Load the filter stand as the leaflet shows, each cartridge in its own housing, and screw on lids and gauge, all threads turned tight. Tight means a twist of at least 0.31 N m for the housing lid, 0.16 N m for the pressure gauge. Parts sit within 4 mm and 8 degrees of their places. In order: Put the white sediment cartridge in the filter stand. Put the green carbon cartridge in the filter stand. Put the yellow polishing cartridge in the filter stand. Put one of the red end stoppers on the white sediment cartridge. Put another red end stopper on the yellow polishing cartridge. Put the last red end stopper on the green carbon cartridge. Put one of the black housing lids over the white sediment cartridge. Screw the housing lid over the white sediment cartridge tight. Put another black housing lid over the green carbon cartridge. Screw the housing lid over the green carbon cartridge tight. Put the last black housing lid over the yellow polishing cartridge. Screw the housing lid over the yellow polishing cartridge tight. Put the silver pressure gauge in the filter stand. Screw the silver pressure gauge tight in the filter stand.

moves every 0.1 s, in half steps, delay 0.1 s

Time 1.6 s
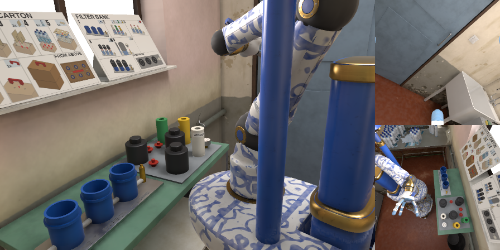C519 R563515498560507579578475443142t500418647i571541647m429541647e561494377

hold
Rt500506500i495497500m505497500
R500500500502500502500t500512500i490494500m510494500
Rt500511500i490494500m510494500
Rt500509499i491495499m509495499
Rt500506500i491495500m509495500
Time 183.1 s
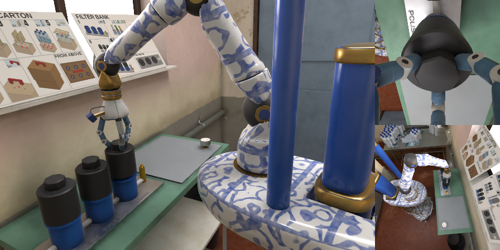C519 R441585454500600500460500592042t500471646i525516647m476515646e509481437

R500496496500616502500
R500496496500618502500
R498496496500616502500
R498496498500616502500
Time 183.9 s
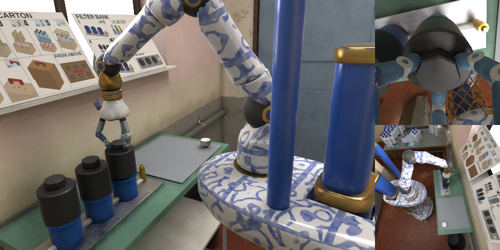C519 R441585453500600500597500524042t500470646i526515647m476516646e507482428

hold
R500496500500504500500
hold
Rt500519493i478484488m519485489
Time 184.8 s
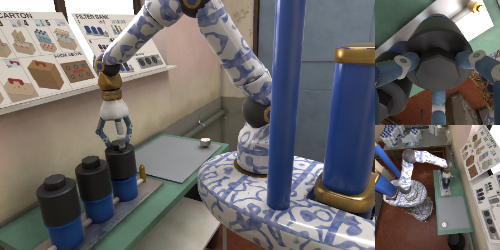C519 R441585453500600500600500493047t500468647i528516647m475517646e507482426

Rt500495500i505503500m495502500
Rt500493500i506503500m492503500
R500500500500494500500t500495500
R500500500500470500500t500498500i502501499
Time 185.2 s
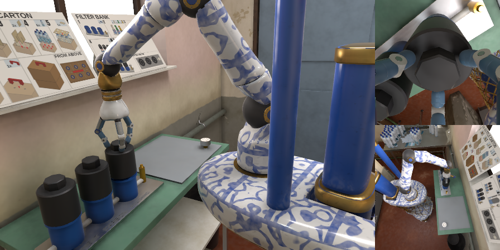C519 R441585453500600500600500493059t500462647i533519647m469519646e507482426

R500500502502444500500
R500500500502414498500
R500500500500392498500
R500500500500384498500
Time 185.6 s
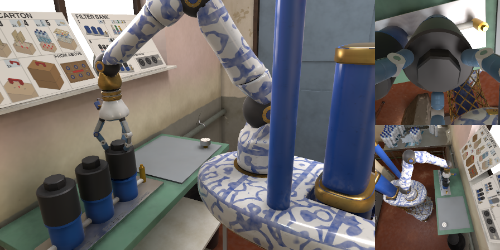C519 R441585453500600501591500542062t500461647i534519646m466520646e507482428

R502500500500382498500
R500500500500382498500
R500500502500382500500
R500498502500382500500
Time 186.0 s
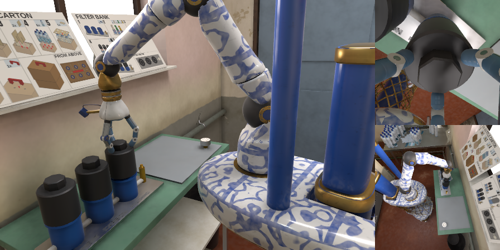C519 R441585453500600501525499597062t500461647i534519646m466520646e508481433

R500498500500382498500
R500500500500382498500
R500500500500380498500
R500500500500382500500
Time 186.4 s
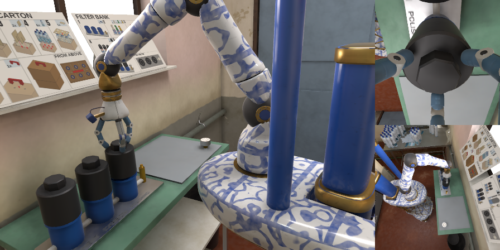C519 R441585453500600500441500581062t500461647i534519646m466520646e509481437

R500500500500382500500
R500500500502382498500
R500500500502382498500
R500500500500382498500
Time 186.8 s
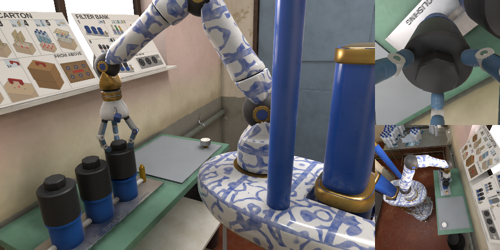C519 R441585453500600501400500505062t500461647i534519646m466520646e510481441

R500500500500382498500
R500500500500380498500
R500500500500382498500
R500500500500382500500
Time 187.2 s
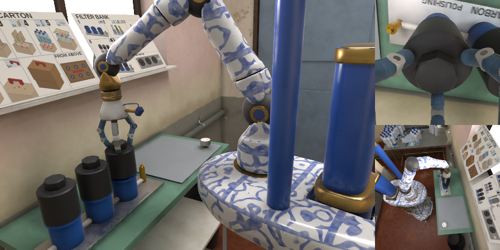C519 R441585453500600500433500426062t500461647i534519646m466520646e511481446

R500500500502382500500
R500500500502382498500
R500500500502382498500
R500500500500382498500
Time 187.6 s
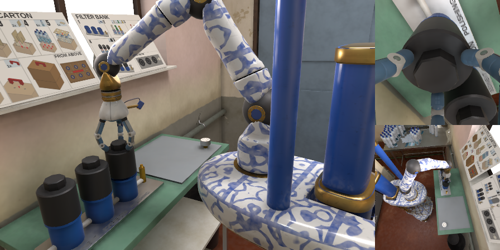C519 R441585453500600501515501401062t500461647i534519646m466520646e512482451

R500500500500390498500
R500500500500430500500
hold
R502498500500496500500
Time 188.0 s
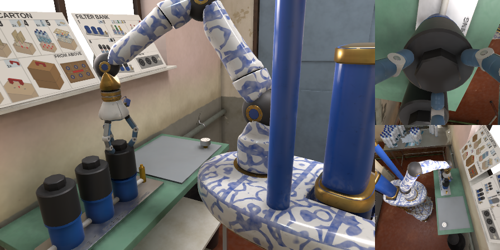C519 R441585453500600500571500430062t500461647i534519646m466520646e512484455

hold
hold
R500500500500502500500t500503500i498499500m502499500
R500498500500504500500t500505500i496498500m504498500
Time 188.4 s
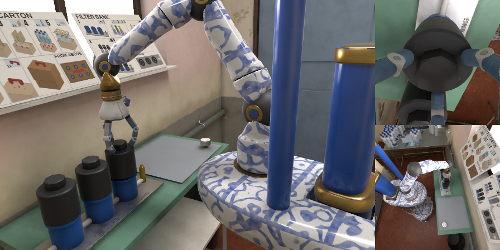C519 R441585453500600500571500430062t500461647i534519646m466520646e512484456

R500498500500502500500t500505500
R500498500500498500500t500505500i496498500m504498500
R500498500500500500500t500505500i496498500m504497500
Rt500505500i496498500
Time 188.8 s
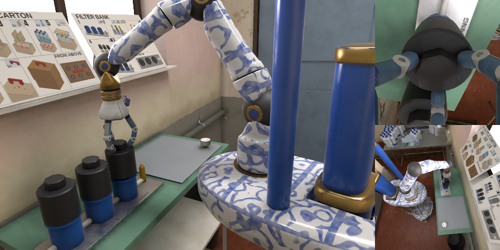C519 R441585453500600500571500430051t500468647i529517646m470517646e512483455

R502498500500500500500t500501500i496498500m504498500
Ri501500500m504498500
R500500500m504498500
R500500500500506500500t500507498i493496498m505497498
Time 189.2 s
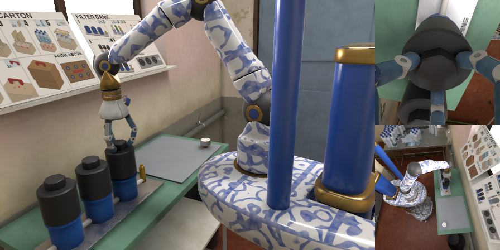C519 R441585453500600500571500429047t500468647i528516647m473515647e513483455

R500500500500534500500t500517494i481489493m516491493
R502500500500564502500t500525490i472484486m526484486
R502500500500590502500t500525488i471484484m527482484
R502498500498608502500t500525489i472484485
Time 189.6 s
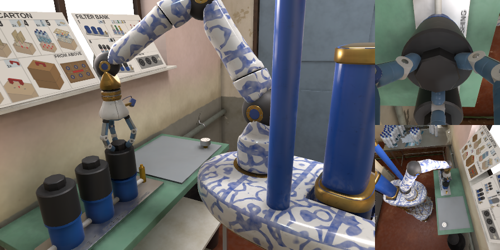C519 R441585453500600501544501410043t500470647i526515646m476515646e512483454

R502498500498618502500
R502498500498618500500
R502498498498618500500
R502498498500618502500
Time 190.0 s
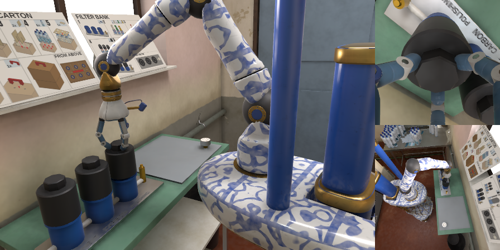C519 R441585453500600500461500408042t500471646i525516646m475515646e512482449

R502498498500618502500
R502498498498618502500i474482485m527482484
R502498498498618502500
R502498498500618502500
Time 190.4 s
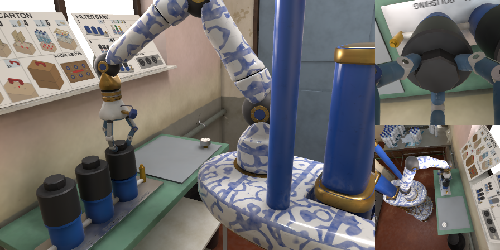C519 R441585454500600500404500472042t500471646i525516646m475515646e511481445

R502498496500618502500
R502498496500618502500
R500498496498616502500
R500496496500618502500
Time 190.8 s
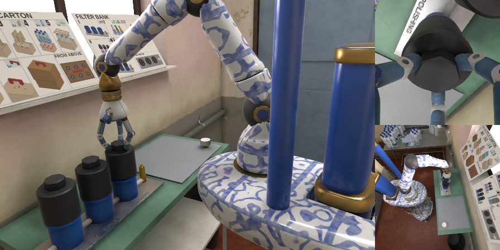C519 R441585454500600500417500556042t500471646i525516646m475515646e510481440

R500496496500618502500m526480484
R500498496500618504500
R500496498500618504500
R500496498500618502500
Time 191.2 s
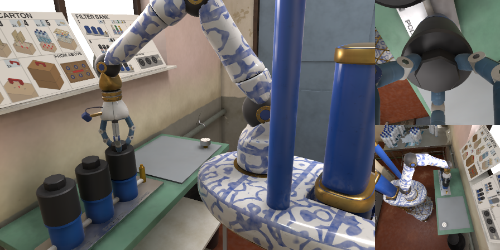C519 R441586453500600500490500599042t500471646i525516646m475515646e509481436

R498496498500618502500
R498496498500616502500
R500496498500616502500i474481485
R500496498500618502500
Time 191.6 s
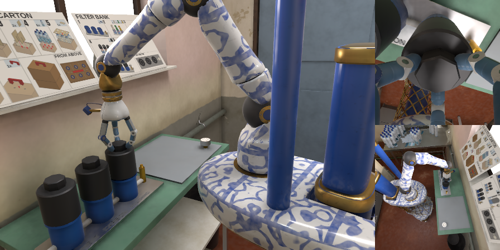C519 R441586453500600500570500571042t500471646i526516646m476515646e508481432

R500496498500618502500
R500496500500610500500
R500496500500568500500
R500496500502526500500
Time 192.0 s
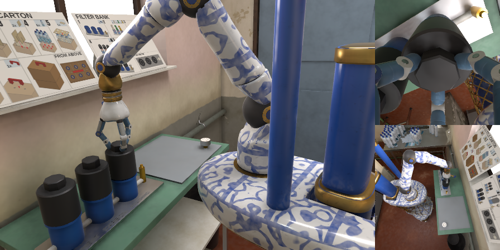C519 R441586453500600500600500498042t500471646i526515646m476515646e507482428

Rt500524490m525479484
hold
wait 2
R500494500
R500492502
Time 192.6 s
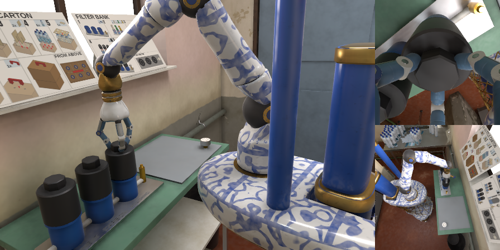C519 R441586453500600500600500494042t500470646i526515646m476514646e507482427

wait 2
R500500500
hold
R500498500
Ri475481485m524480484
R500500500
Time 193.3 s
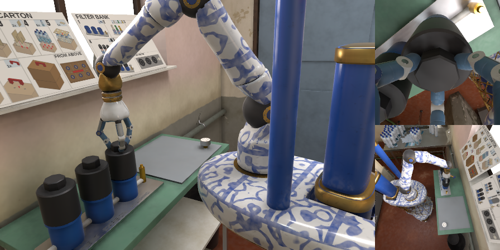C519 R441586453500600500600500494042t500470646i526515646m476514646e507482427

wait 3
R500496502t500518493i482487491m518486490
R500492502500502500500t500505498i494496498m505495498
Rt500499500i501500500m499500500
R500494502500500500500t500499500i501500500m499500500
Rt500499500i501501500m499500500
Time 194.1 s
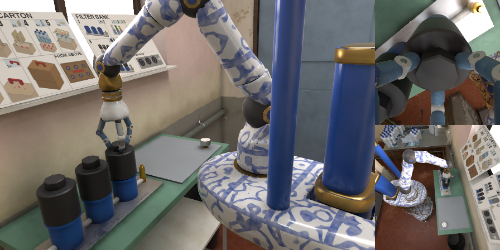C519 R441586453500600500600500493046t500468647i527516646m474516646e507482427

R500498500t500498500i502501500m499500500
Rt500494500i505503500m495502500
R500500500500494500500t500494500i505503500m493504500
R500500500500472500500i504502500
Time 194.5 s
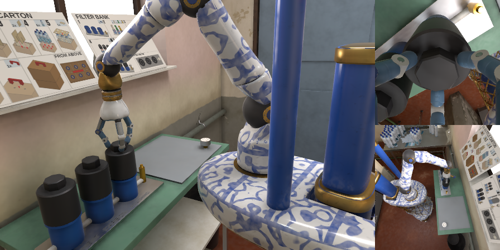C519 R441585453500600500600500494054t500464647i531518647m470517646e507482427

R500500500500444500500m497502500
R500500500500414498500
R502500500502394498500
R500500500500384498500
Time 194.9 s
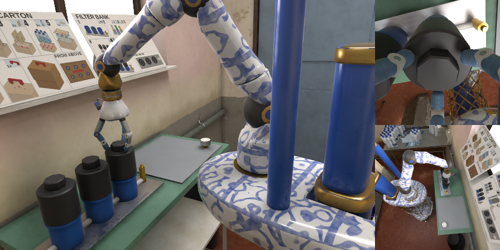C519 R441585453500600500591500542061t500461647i533519647m466520646e507482429

R500500500500382498500
R500500500500382500500
R500500500500382500500
R500498500500382498500
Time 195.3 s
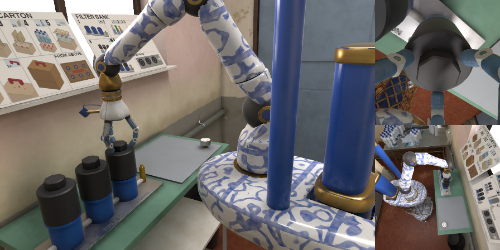C519 R441585453500600500526500597061t500461647i533519647m466520646e509481434

R500500500502382498500
R500500500502382500500
R500500500500382498500
R500500500500382498500
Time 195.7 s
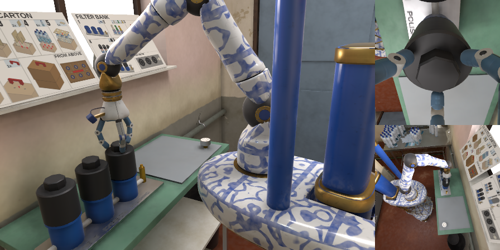C519 R441585453499600501441499581061t500461647i533519647m466520646e510481438

R500500500500382498500
R502498500500382498500
R500500500500384498500
R498500500502382498500
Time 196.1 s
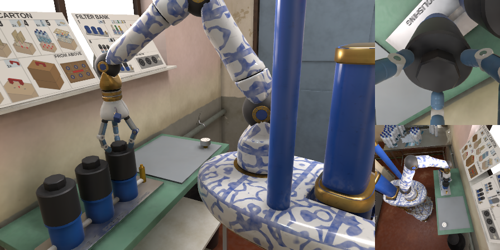C519 R441585453500600500400500506061t500461647i533519647m466520646e510481442

R500500500502382498500
R500500500500382498500
R500500500500384498500
R500500500500384498500
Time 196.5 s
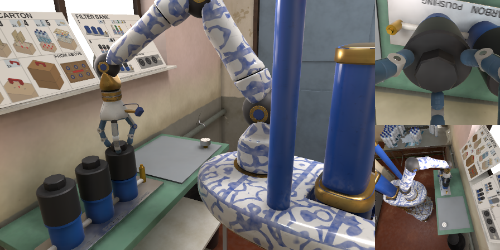C519 R441585453500600501432500427061t500461647i533519647m466520646e511482447

R502500500500382498500
R500500500500382500500
R500500500500382500500
R500500500502382498500
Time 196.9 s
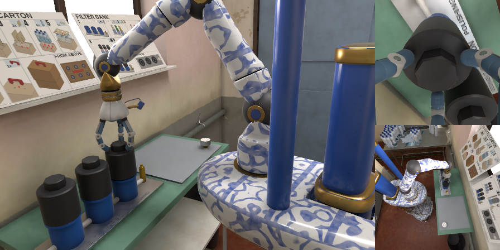C519 R441585453500600500513500401061t500461647i533519647m466520646e512483452

R500500500502390498500
R500500500500432500500
hold
R500500500500496500500
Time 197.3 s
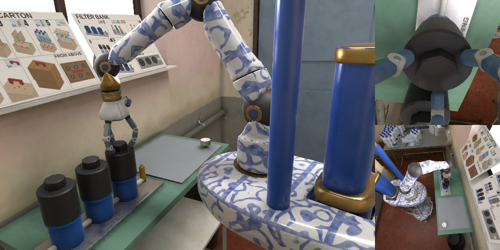C519 R441585453500600500569500428061t500461647i533519647m466520646e512484456

R500500500500500500500
hold
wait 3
R500502500
hold
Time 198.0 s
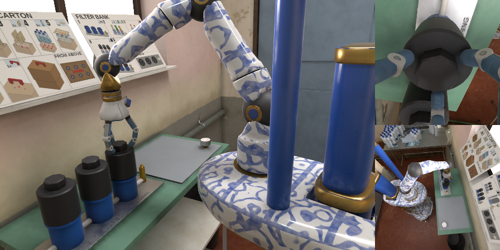C519 R441585453500600500569500428061t500461647i533519647m466520646e512484456

hold
hold
Rt500505500i496498500m504498500
R500498500500502500500
Rt500505500i496498500m504498500
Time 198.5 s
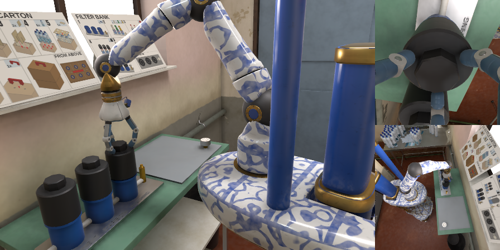C519 R441586453500600500569500428057t500464647i532518647m468519646e512484457

R502498500500500500500t500505500i496498500m504497500
Rt500505500i496498500m504497500
Rt500506500i496498500m504498500
Rt500500499i499499500m504498500
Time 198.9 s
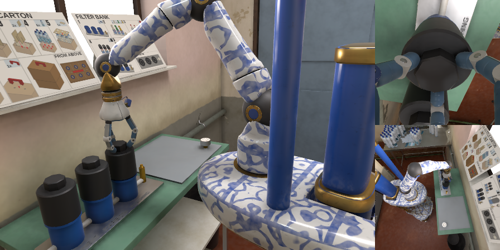C519 R441585453500600500569500428047t500469647i527516647m472516646e512484456

Rt500503499i498499500m501499500
Rt500512496i487492495m512493495
R500500500500506500500t500521492i477486489m522487489
R500500500500534500500t500526488i470483483m529483484
R500498498500564500500i471483484m527483485
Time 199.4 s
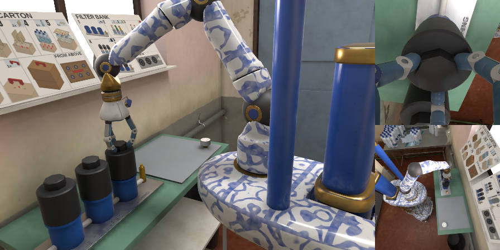C519 R441586453500600500565500424043t500470646i526515646m475515646e512484456

R500498498500590502500t500525489
R502498500498606502500i472483484
R502498500498612502500
R502498498500612502500
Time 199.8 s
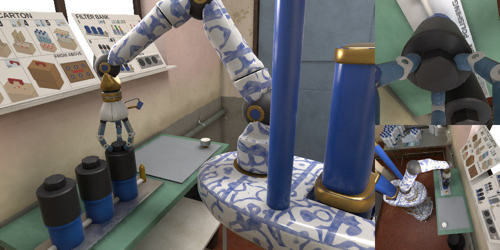C519 R441586453500600500502500400042t500471646i525515646m475515646e512483452

R502498498500614502500
R502498498498614502500
R502498498498614502500
R502498498498612500500
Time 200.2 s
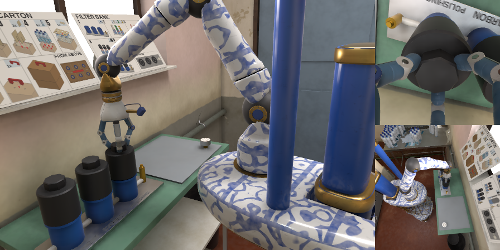C519 R441586453500600500426500432042t500471646i525515646m475515646e511482447

R502498498500612500500m527482484
R502498498500612502500
R502496498500614502500
R502496498500614502500
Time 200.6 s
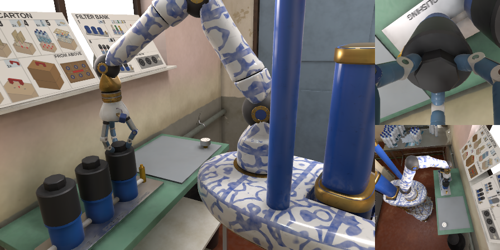C519 R441586453500600500400500509042t500471646i525516646m475516646e510481443

R502496498500614502500
R502496498500612504500
R502496498500612504500i473481484m526480484
R502496498500610502500
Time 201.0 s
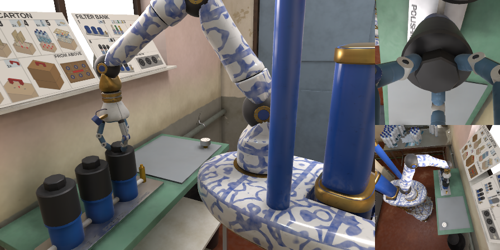C519 R441586453500600500441500581042t500471646i525516646m475516646e509481439

R502496498500596502500
R502496498500580502500
R502496498500572502500
R502496498500570500500
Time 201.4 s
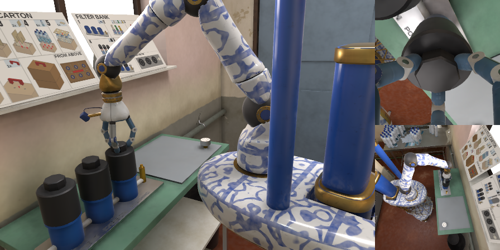C519 R441586453500600500505500600042t500471646i525516646m475516646e509481436

R500496498500570500500
R500496498500572502500
R500496498500572502500t500524490i470484484m523477485
R498496500500570502500
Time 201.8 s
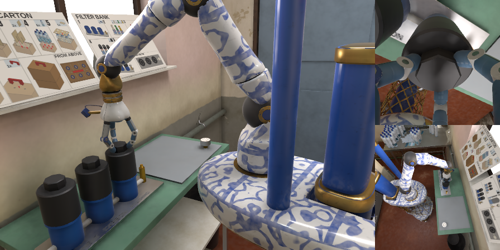C519 R442587453500600500554500584043t500471646i529512646m479518645e508481433

R498496500502554500500i467488483m518475485
R498496500502536500500i466489483m517473486
R498500502500490500500i463492483m514471486
Ri461494483m512469486
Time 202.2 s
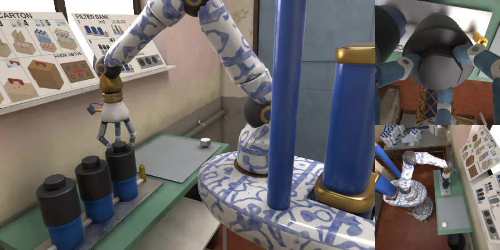C519 R442587452500600500576500565043t500471646i533509646m484521645e508481431

hold
Rt501524490i462492482m514469485
hold
Rt501515495i478491492m511480492
R500500500500506500500t500503499i496499499m502497499
Rt500499500i500501500m499500500
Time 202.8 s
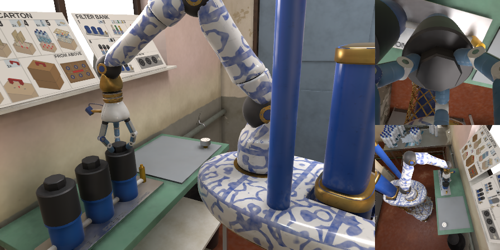C519 R442587453500600500570500571043t500471646i530511646m481519645e508481432

Rt500499500i500501500m498500500
Rt500498500i500502500m498500500
Rt500498500i501502500m498500500
Rt500493500i505506500m490502501
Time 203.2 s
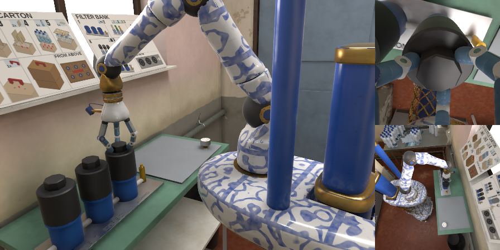C519 R442587453500600500572500570048t500468647i532512647m479521646e508481432

Rt500492500i504506500m486503501
R500492500500498500500i502505500m489500501
R500476502500498502500i499503500m494498500
R504466504502498506500
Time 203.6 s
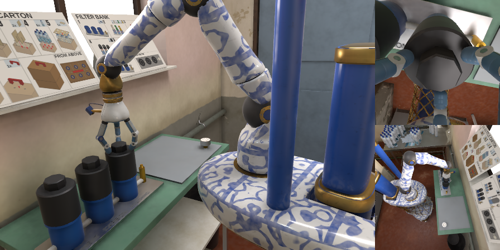C519 R442586453500600500571500570064t500460647i536518647m467523647e508481432

R511470511503498514500
R519478520506496523500
R526484530510494529500
R533490539511494533500
